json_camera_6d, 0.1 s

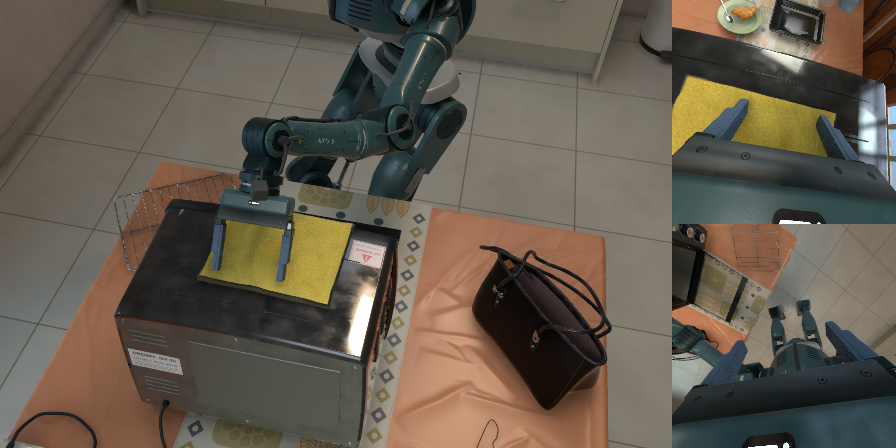R -164 -590 1444, -2 68 73, -54 -63 57, 110. L -139 70 1239, -15 98 11, -98 -16 13, 95. Camera 2041, 2 -68 -74
{"right": {"position": [-0.164, -0.590, 1.444], "rotation": [-0.844, 0.382, -0.376, -0.536, -0.626, 0.567], "gripper": 0.110}, "left": {"position": [-0.139, 0.070, 1.239], "rotation": [-0.145, 0.090, -0.985, -0.979, -0.160, 0.130], "gripper": 0.095}}

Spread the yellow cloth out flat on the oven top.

{"right": {"position": [-0.164, -0.589, 1.443], "rotation": [-0.844, 0.383, -0.375, -0.536, -0.626, 0.566], "gripper": 0.110}, "left": {"position": [-0.140, 0.075, 1.241], "rotation": [-0.147, 0.102, -0.984, -0.979, -0.160, 0.130], "gripper": 0.100}}
